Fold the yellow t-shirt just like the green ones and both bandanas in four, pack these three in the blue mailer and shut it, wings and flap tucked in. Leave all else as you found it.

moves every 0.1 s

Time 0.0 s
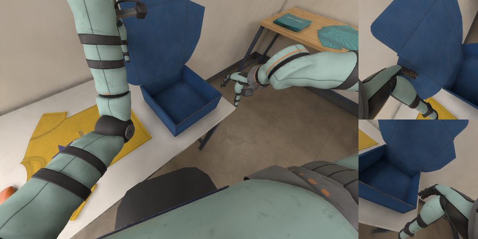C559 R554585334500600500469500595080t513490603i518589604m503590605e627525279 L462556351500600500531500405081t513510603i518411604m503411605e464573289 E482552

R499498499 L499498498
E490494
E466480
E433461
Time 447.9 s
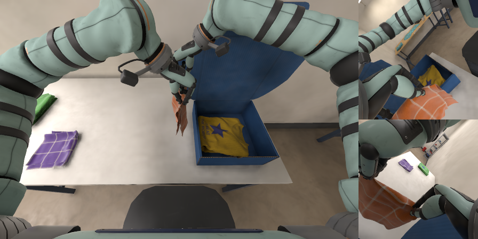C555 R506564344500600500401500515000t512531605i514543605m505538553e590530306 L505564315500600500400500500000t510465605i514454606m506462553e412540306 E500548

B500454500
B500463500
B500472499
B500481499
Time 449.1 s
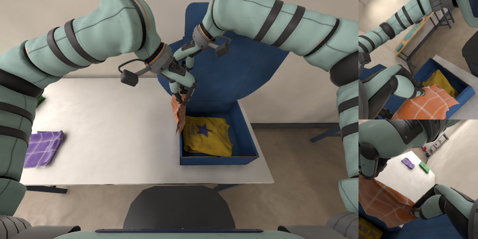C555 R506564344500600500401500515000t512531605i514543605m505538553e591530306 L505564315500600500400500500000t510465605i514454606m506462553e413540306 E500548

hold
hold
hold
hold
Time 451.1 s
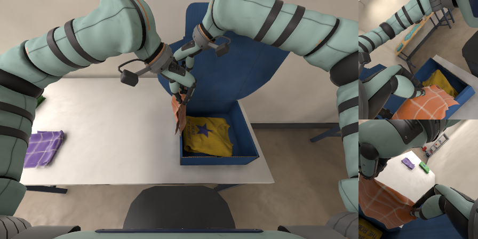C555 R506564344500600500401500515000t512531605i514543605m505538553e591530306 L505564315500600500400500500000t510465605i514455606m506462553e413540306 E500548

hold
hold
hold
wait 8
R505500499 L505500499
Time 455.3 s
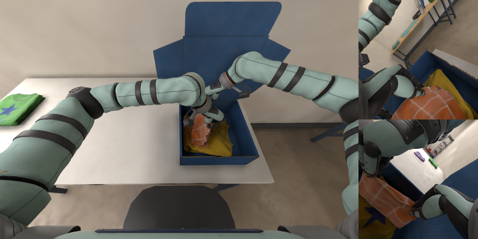C555 R533599344501600500400501508000t512531605i514543605m505538553e610551296 L533599315500600500400500500000t510465605i514455606m506462553e438563311 E500548

hold
hold
R502502499 L502501499
R505505499500500499500 L505504499500500499500
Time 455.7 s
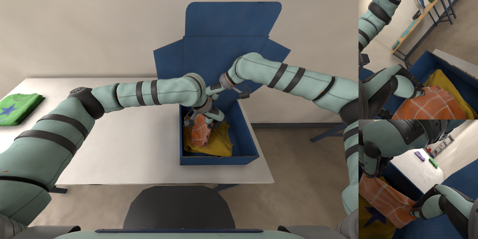C555 R534600344501600500400501508000t512531605i514543605m505538553e611551296 L534600315500600500400500500000t510465605i514455606m506462553e439563311 E500548

R508508499500500498500 L508508499
R511510499500499497500 L511510499500500498500
R513512499500499497500 L513512499
R513513499500499497500 L513514499500500498500
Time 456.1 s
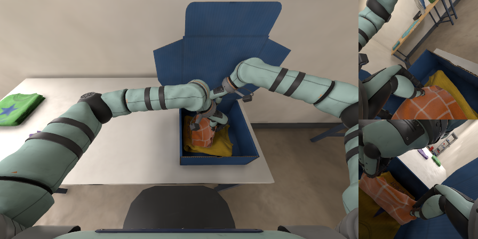C555 R540605344505600500400505507000t512531605i514543605m505538553e612553294 L540606315502600500400502500000t510465605i514455606m506462553e442567310 E500548

R513514499500499497500 L513514498500500497500
R513514499500500496500 L513514498
R513515499500500496500 L513514499501500498500
R513514499500499496500 L513514499501499497500
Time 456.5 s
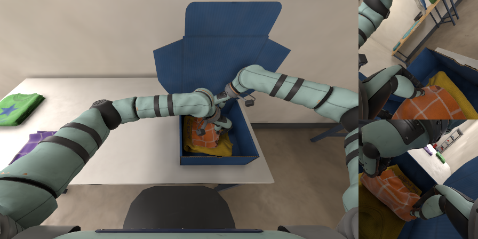C555 R546613344510600499401510506000t512531605i514543605m505538553e613555293 L546613315505600500400505500000t510465605i514455606m506462553e448572308 E500548

R513514499500498495500 L513515499
R512515499500498495500 L513515499500500498500
R512515499500499496500 L512515499500500497500
R512515499500499496500 L512515498501500497500
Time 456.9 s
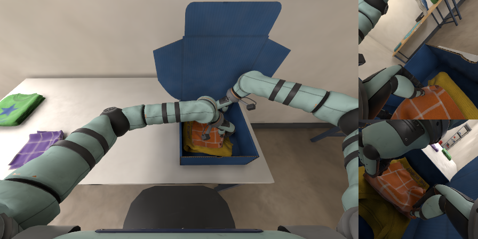C555 R552620344516599499401516504000t512531605i514543605m505538553e614557292 L552620315509600500400509500000t510465605i514455606m506462553e453578306 E500548

R512516499500498495500 L512515498501500497500
R511515499500498495500 L511515499500500497500
R509514499500498495500 L510514499
R508513499500498495500 L509513498501500498500
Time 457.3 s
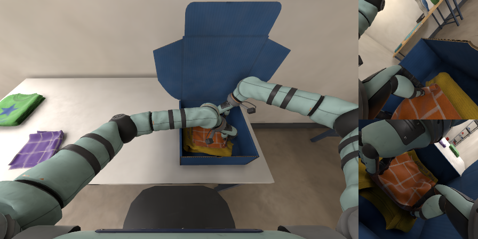C555 R557627344523597499403523501000t512531605i514543605m505538553e613560292 L558627315512599500401512500000t510465605i514455606m506462553e457583302 E500548

R507510499 L507510499
R505506499501499498500 L504506499500500498500
R502502499501499498500 L502503499
L500500498
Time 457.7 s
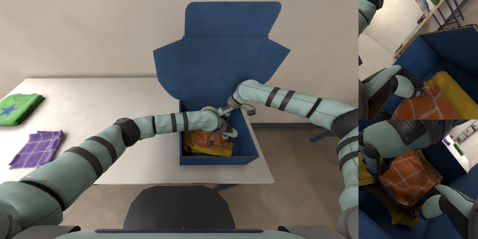C555 R560630344526597500403526499000t512531605i514543605m505538553e613561292 L560630315514599500401514500000t510465605i514455606m506462553e460585301 E500548

hold
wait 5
Rt503527488i504476488 Lt506475488i505525487
R500499499t502516493i502487494m500499503 Lt504487494i502514493m500501503
Rt501499498i499506499m500500505 Lt504504499i500497499m500500506
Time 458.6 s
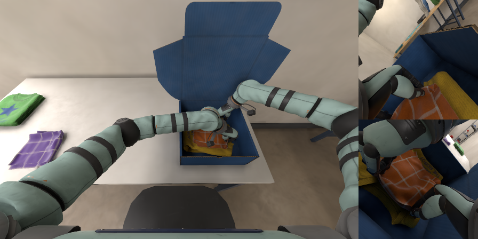C555 R560630344526597500403526499000t513531605i515543606m505537554e613561292 L560630315514599500401514500000t509466604i513454606m506463554e460585301 E500548

Rt500489499i498516500m500499508 Lt503514500i499487500m500501508
Rt500487500i497517500 Lt503516500i499486500
Rm500500504 Lm499500504
Rt500496500i500504500 Lt501505500i500496500
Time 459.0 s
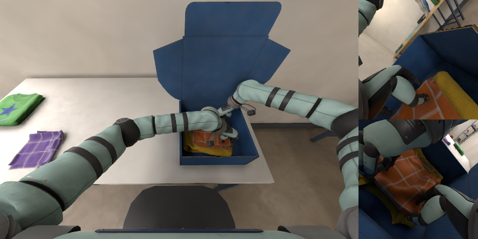C555 R560630344526597500403526499016t513520605i512560605m505537561e613561292 L560630315514599500401514500016t513481604i513441605m505463562e460585301 E500548

Rm500500501 Lt500501500m500500501
Ri500499500 L500499499
R500499499
L500499499
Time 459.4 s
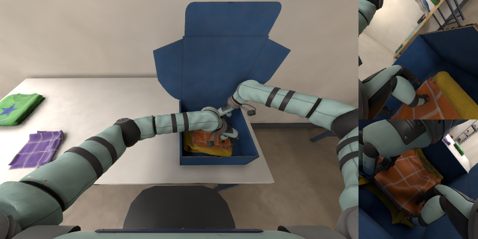C555 R560631344526597500403526499016t513520604i513559605m505537562e613562292 L560631315514599500401514500016t513481604i513441606m505464562e460585300 E500548

R500499499 L500499499
R501500499 L501500499
hold
R500499499 L500499499
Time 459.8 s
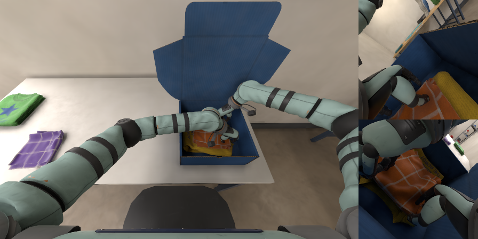C555 R560631344526597500403526499016t513520604i513559605m505537562e613562291 L561631315514599500401514500016t513481604i513441606m505464562e461585300 E500548

R500499498 L500499499
hold
hold
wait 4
L498498498
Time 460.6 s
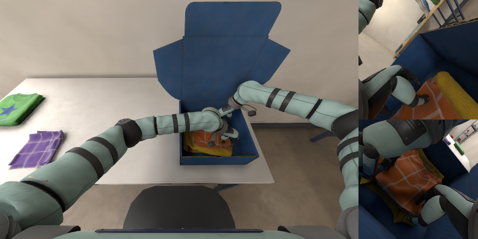C555 R561631344526597500403526499016t513520604i513559605m505537562e613562291 L561631315514599500401514500016t513481604i513441606m505464562e461586300 E500548

hold
hold
hold
R500490499500500501500 L500490499
R500480499500500502500 L500480499
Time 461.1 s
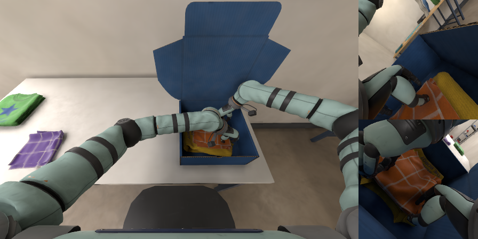C555 R561630344525597500403525499016t513520604i513559605m505537562e614561291 L561630315514599500401514500016t513481604i513441606m505464562e461585300 E500548

R499469499500501505500e506484497 L498469498500500502500
R496460498500503507500 L496460497500500503500
R492457495500504508500 L491457495500500504500
R487458493500503510500 L486458494500500505500
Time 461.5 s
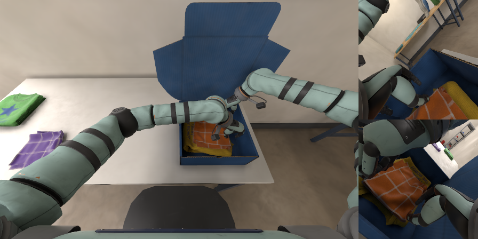C555 R559615344516599500401516503016t513520604i513559605m505537562e618554288 L559615314510599500401510500016t513481604i513441606m505464562e459576306 E500548

R483460493500503510500 L482460493500500506500
R480463493500503509500 L480463492500500506500
R482471493500503507500 L482471493500500505500
R487481494500502505500 L486480494499500504500e494488504
